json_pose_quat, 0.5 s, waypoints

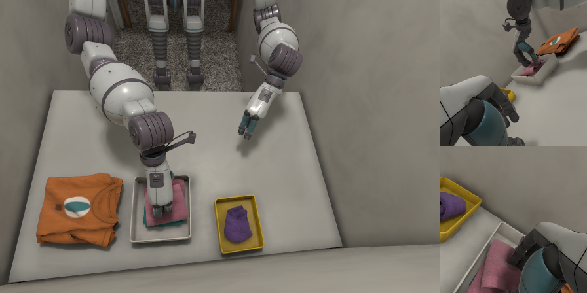R 855 -91 81, -8 -1 -100, 99 -9 -8, 48, tips 21 24 153, 30 92 155, 6 92 155. L 656 203 109, 22 -13 -97, -81 52 -26, 29, tips 22 -33 153, 30 -83 154, 6 -83 154. Base. Camera 1035 -42 822, -40 18 -90, 14 98 13
{"right": {"position": [0.855, -0.091, 0.081], "rotation": [0.023, -0.737, -0.674, 0.031], "gripper": 0.048, "thumb": [0.021, 0.024, 0.153], "index": [0.030, 0.092, 0.155], "middle": [0.006, 0.092, 0.155]}, "left": {"position": [0.656, 0.203, 0.109], "rotation": [0.065, -0.475, 0.871, -0.112], "gripper": 0.029, "thumb": [0.022, -0.033, 0.153], "index": [0.030, -0.083, 0.154], "middle": [0.006, -0.083, 0.154]}, "base": [0.000, 0.000, 0.000]}

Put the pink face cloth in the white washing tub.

{"right": {"position": [0.853, -0.101, 0.121], "rotation": [-0.021, -0.737, -0.676, 0.004], "index": [0.030, 0.093, 0.155], "middle": [0.006, 0.093, 0.155]}, "left": {"position": [0.656, 0.203, 0.110], "middle": [0.006, -0.084, 0.154]}}
